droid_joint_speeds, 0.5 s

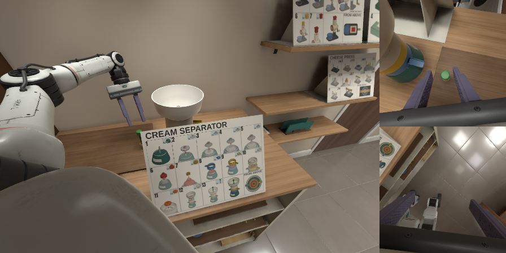R joints 107 44 -78 107 -70 108 -112, 398 -188 293, -1 0 -100, 0 -100 0, 128. L joints 118 81 -122 55 119 -107 -126, 341 581 172, -10 -48 -87, -98 20 0, 48. Torso joints 396. Base. Head 43 38. Camera 133 60 538, 57 54 -61, 69 -73 0

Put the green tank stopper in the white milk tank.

[0.00, 0.00, 0.00, 0.00, 0.00, 0.00, 0.00, 0.00, -0.07, -0.02, -0.02, -0.01, 0.01, 0.03, -0.12, 0.62, 0.001, 0.000, 0.000, 0.000, 0.00, 0.00]
